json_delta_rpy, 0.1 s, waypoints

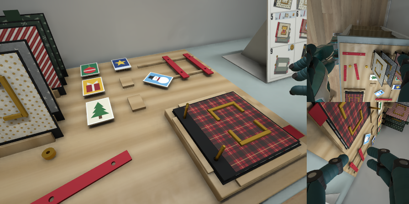R 281 -348 109, 64 61 -48, 16 50 85, 30, tips 0 -24 149, 12 23 150, -12 23 150. L 289 342 354, 1 0 -100, 100 0 1, 126, tips 0 75 145, 12 -74 147, -12 -74 147. Base. Head -22 42. Camera 186 -31 245, 69 -28 -67, -37 -93 0

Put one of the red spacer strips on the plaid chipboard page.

{"right": {"position": {"x": -0.5, "y": 0.1, "z": -0.6}, "rotation": {"roll": 0.1, "pitch": -0.4, "yaw": -0.1}, "grip": 1.00, "thumb": {"thumb_x": 0.0, "thumb_y": -48.0, "thumb_z": -2.0}, "index": {"index_x": 0.0, "index_y": 50.7, "index_z": -3.6}, "middle": {"middle_x": 0.0, "middle_y": 51.2, "middle_z": -3.8}}, "left": {"position": {"x": 0.9, "y": 0.1, "z": -0.1}, "rotation": {"roll": 0.1, "pitch": -0.1, "yaw": 0.0}}, "base": {"forward": -0.2, "left": 0.2, "turn_left": 0.0}, "head": {"pan": 0.9, "tilt": -0.7}}
